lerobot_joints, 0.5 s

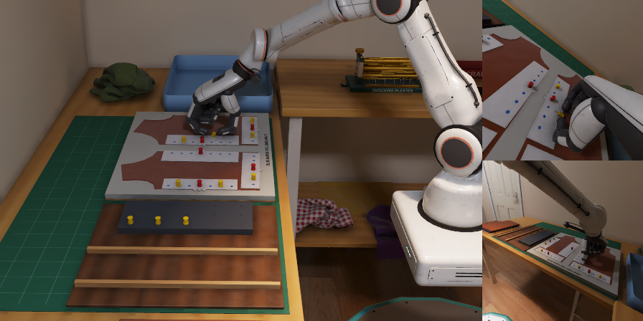R joints 39 29 93 30 39 -75, 639 -352 21, 0 0 -100, 100 -6 0, 9, tips 24 45 154, 25 89 156, 9 62 105, -14 57 94, -30 55 85. Torso joints 347. Base. Camera 562 1293 785, 0 -89 -46, -100 0 1
{"j1.pos": 39.4, "j2.pos": 28.8, "j3.pos": 93.0, "j4.pos": 30.2, "j5.pos": 38.6, "j6.pos": -75.2, "grip.pos": 7, "thumb_x.pos": 24.4, "thumb_y.pos": 44.8, "thumb_z.pos": 154.3, "index_x.pos": 25.1, "index_y.pos": 88.6, "index_z.pos": 156.1, "middle_x.pos": 9.3, "middle_y.pos": 62.1, "middle_z.pos": 105.5, "ring_x.pos": -14.0, "ring_y.pos": 56.9, "ring_z.pos": 94.2, "little_x.pos": -30.4, "little_y.pos": 55.3, "little_z.pos": 85.2, "t1.pos": 346.5, "forward.pos": 0.0, "left.pos": 0.0, "turn_left.pos": 0.0}

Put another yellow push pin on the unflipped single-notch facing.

{"j1.pos": 39.4, "j2.pos": 29.3, "j3.pos": 93.3, "j4.pos": 31.2, "j5.pos": 37.8, "j6.pos": -75.9, "grip.pos": 7, "thumb_x.pos": 24.4, "thumb_y.pos": 44.7, "thumb_z.pos": 154.3, "index_x.pos": 25.0, "index_y.pos": 88.7, "index_z.pos": 156.1, "middle_x.pos": 9.3, "middle_y.pos": 62.1, "middle_z.pos": 105.6, "ring_x.pos": -14.0, "ring_y.pos": 56.9, "ring_z.pos": 94.3, "little_x.pos": -30.2, "little_y.pos": 55.4, "little_z.pos": 85.3, "t1.pos": 346.6, "forward.pos": 0.2, "left.pos": 0.0, "turn_left.pos": 0.0}
